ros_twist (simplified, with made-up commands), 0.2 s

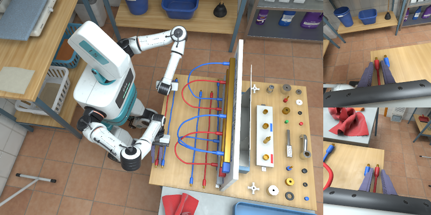R 375 -256 800, 10 -64 -76, -99 -15 0, 28. L 296 255 801, -10 64 -76, 99 16 0, 28. Base. Camera 607 -512 2159, -20 38 -90, 95 31 -8

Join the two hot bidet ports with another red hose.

right_twist: {linear: {x: 0.002, y: 0.000, z: -0.007}, angular: {x: -0.01, y: 0.04, z: 0.00}}
right_gripper: {position: 0.028}
left_twist: {linear: {x: -0.002, y: -0.005, z: -0.009}, angular: {x: 0.00, y: 0.00, z: 0.00}}
left_gripper: {position: 0.028}
cmd_vel: {linear: {x: 0.000, y: 0.000}, angular: {z: 0.00}}
